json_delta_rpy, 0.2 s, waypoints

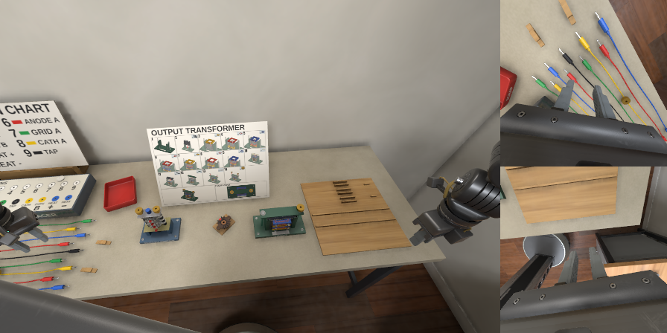R 451 -369 192, 0 0 -100, 41 -91 0, 22. L 258 695 105, 0 -1 -100, -81 58 0, 36. Base. Camera 127 16 740, 65 13 -74, 20 -98 0

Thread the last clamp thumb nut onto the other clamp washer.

{"right": {"position": {"x": 0.1, "y": 0.0, "z": -0.1}}, "left": {"position": {"x": -29.5, "y": 48.6, "z": -20.9}, "rotation": {"roll": 0.2, "pitch": 0.0, "yaw": 16.5}}}
